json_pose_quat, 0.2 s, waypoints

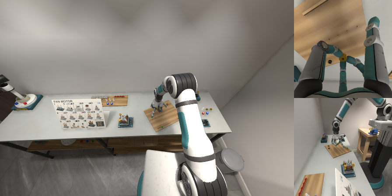R 610 166 948, 0 -1 -100, 69 72 -1, 16, tips 0 -16 132, 95 -31 143, 10 13 132, -9 13 132, -94 -31 143. Base. Camera 20 197 1808, 64 8 -76, 12 -99 0
{"arm": {"position": [0.610, 0.166, 0.948], "rotation": [0.000, -0.374, -0.928, 0.004], "gripper": 0.016, "thumb": [0.000, -0.016, 0.132], "index": [0.095, -0.031, 0.143], "middle": [0.010, 0.013, 0.132], "ring": [-0.009, 0.013, 0.132], "little": [-0.094, -0.031, 0.143]}, "base": [0.000, 0.000, 0.000]}

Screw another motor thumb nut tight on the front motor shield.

{"arm": {"position": [0.594, 0.214, 0.962], "rotation": [0.003, -0.426, -0.905, 0.001], "gripper": 0.001, "thumb": [0.000, -0.010, 0.128], "index": [0.099, -0.032, 0.140], "middle": [0.006, 0.009, 0.128], "ring": [-0.006, 0.009, 0.128], "little": [-0.091, -0.030, 0.144]}, "base": [0.000, 0.000, -0.001]}
